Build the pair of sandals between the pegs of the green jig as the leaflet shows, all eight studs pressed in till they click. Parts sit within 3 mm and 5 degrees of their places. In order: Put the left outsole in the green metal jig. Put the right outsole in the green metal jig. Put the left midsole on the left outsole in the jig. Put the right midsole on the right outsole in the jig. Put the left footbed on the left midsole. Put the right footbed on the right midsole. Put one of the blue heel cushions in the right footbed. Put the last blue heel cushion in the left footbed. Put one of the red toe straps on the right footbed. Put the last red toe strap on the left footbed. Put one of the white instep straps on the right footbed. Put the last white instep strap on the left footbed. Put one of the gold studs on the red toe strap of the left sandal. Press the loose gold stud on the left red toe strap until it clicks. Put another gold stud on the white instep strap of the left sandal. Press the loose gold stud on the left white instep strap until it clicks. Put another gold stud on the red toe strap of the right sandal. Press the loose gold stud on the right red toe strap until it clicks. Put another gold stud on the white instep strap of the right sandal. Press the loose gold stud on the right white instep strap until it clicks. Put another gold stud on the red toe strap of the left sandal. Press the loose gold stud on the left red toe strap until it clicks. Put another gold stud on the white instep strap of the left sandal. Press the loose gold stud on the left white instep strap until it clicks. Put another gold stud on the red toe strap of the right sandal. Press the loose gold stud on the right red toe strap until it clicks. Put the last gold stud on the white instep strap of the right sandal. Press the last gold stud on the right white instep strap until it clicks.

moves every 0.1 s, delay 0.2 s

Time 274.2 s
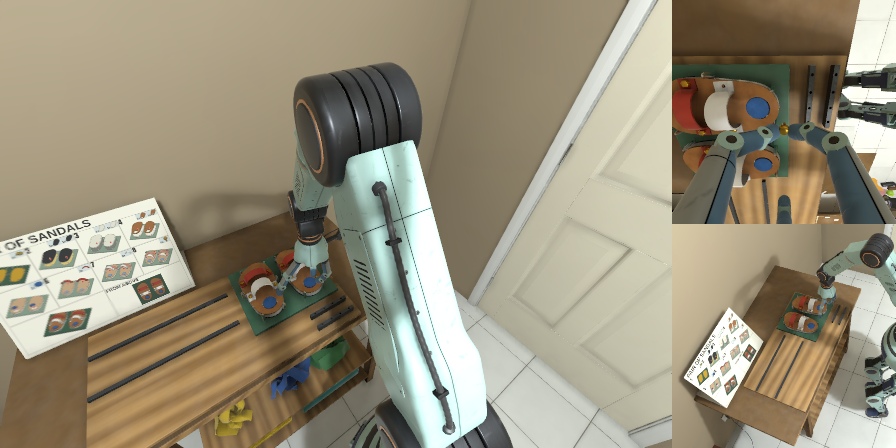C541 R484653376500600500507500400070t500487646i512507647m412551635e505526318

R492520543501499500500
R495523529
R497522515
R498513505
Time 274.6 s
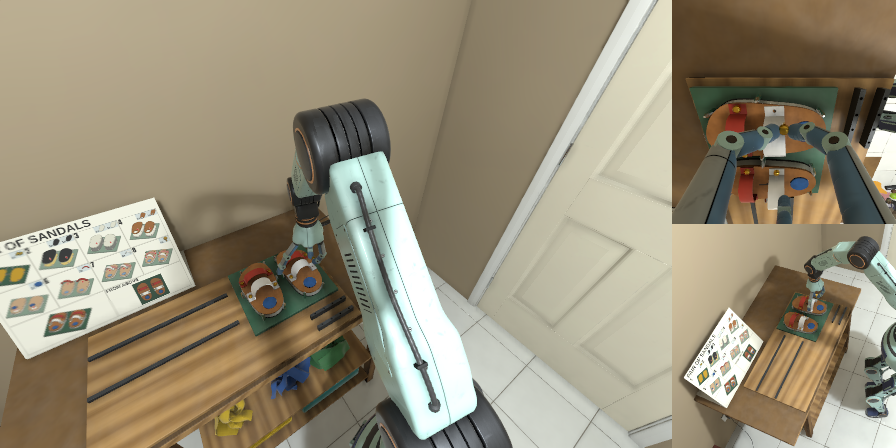C541 R481659396501600500508499400070t500486646i512507647m412551635e502538332

R499504500
hold
R500500500
hold
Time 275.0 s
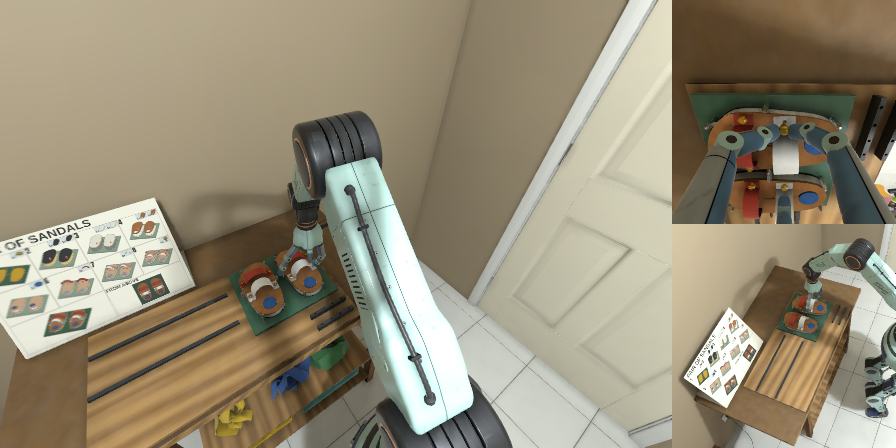C541 R480664398500600500508500400070t500486646i512507647m412551635e501543337

R498503498502500499500
R497505496503500498500
R497505497
R499504499
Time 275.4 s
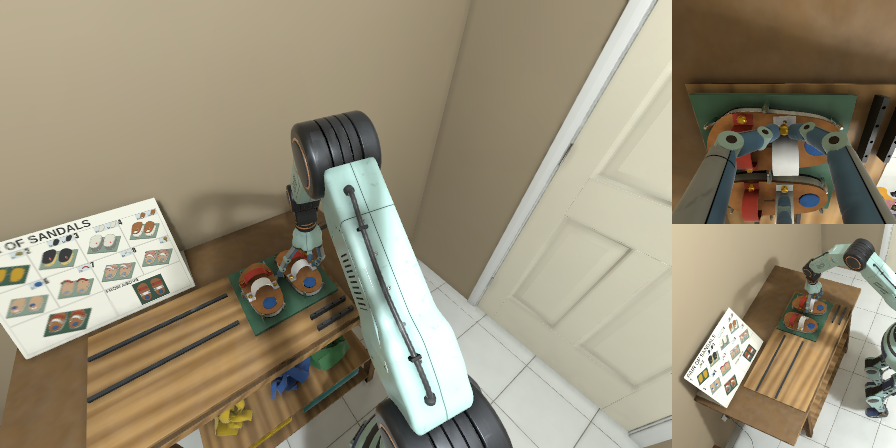C541 R479665398502600503508503400070t500486646i512507647m412551635e500543336

R501504500
R501503500
R500502499
hold
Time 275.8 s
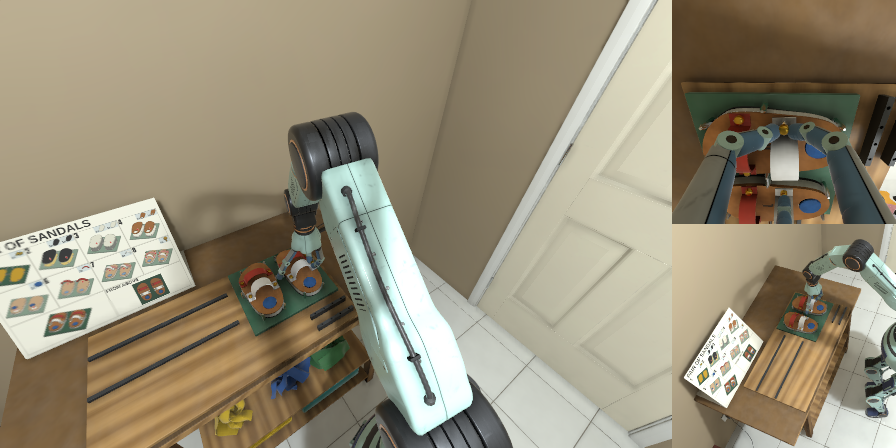C541 R479666397502600503508503400070t500486646i512507647m412551635e499543336

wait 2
R500500499
R501500499
R501501499
R500502499
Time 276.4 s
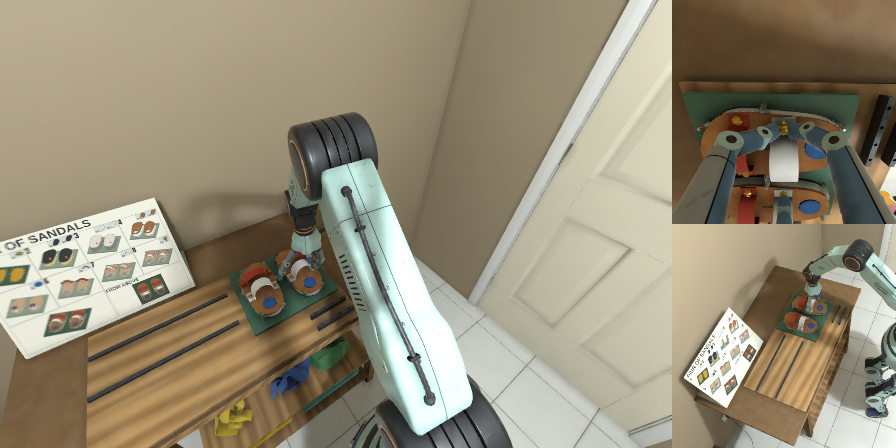C541 R479667397502600503508503400070t500486647i512506647m412551635e499543336

R499502500
R499502500t500501500i500501500
R500503499
R500503499i499501500
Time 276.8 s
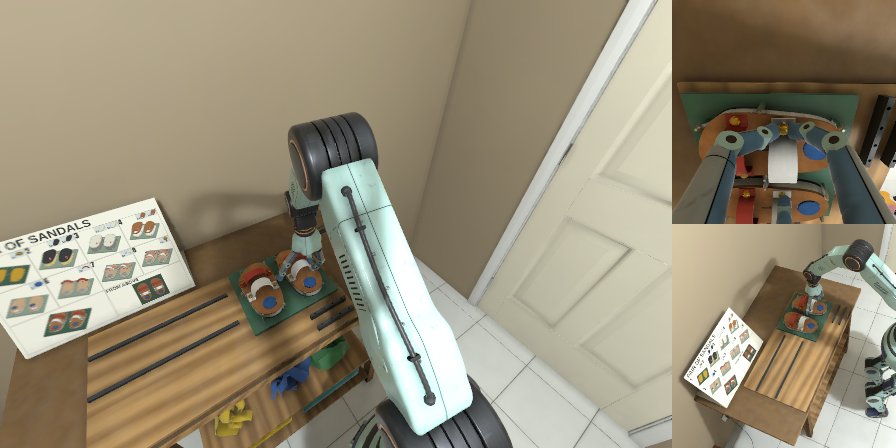C541 R479667397502600503508503400070t500486647i512506647m412551635e499543336

Rt500501500
Ri497500499
hold
hold
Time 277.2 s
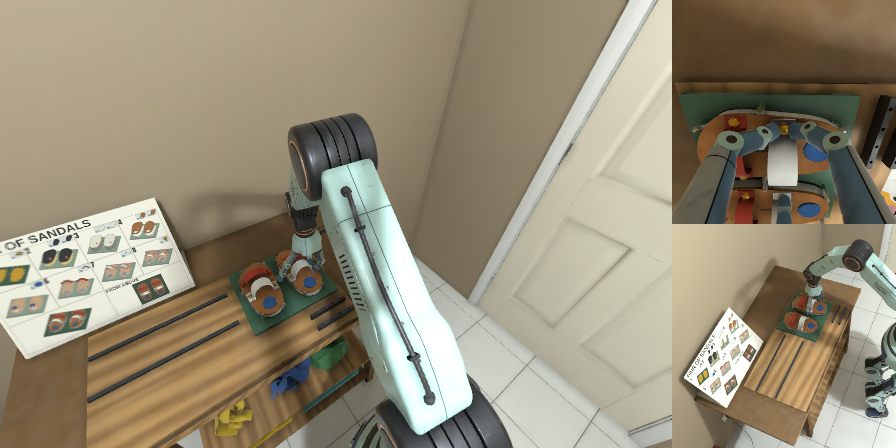C541 R479668397502600503508503400071t500486647i513507647m412551635e499544336

Rt500498499i501502500
hold
hold
Rt500498499i501502500
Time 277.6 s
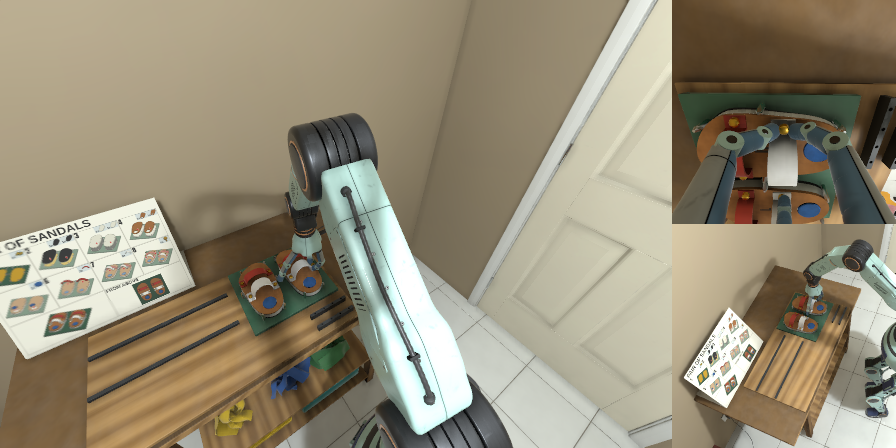C541 R479668397502600503508503400072t500485646i513508647m412551635e499544337

hold
Rt500497500i501502500
Rt500495501i501502500
Rt500495502i501502500
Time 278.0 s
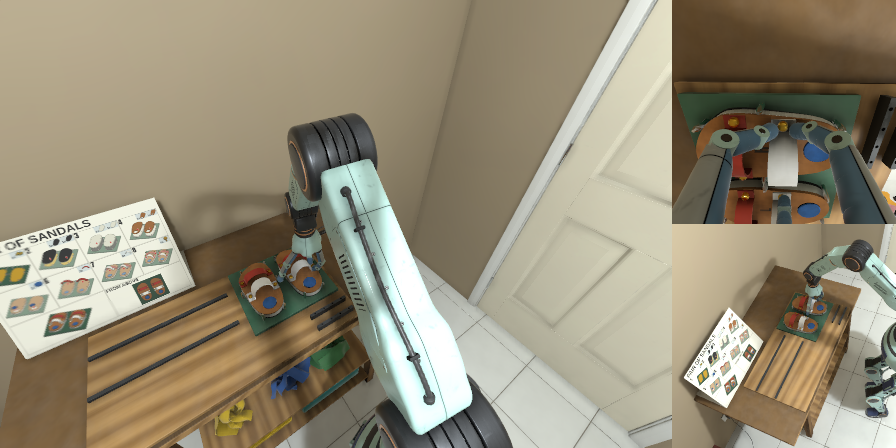C541 R479668397502600503508503400074t500483645i514508646m412551635e499544337

Rt500497501i502502500
Ri502501500
Ri503501500
Rt500501500
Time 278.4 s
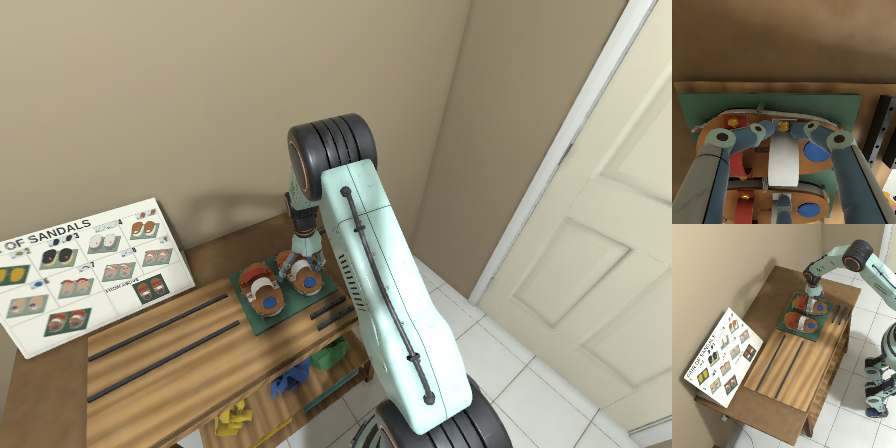C541 R479668397502600503508503400079t500478647i515510646m412551635e499544337

R500499500
R502494497499500501500
R503491494497500502500
R505495492
R506502490
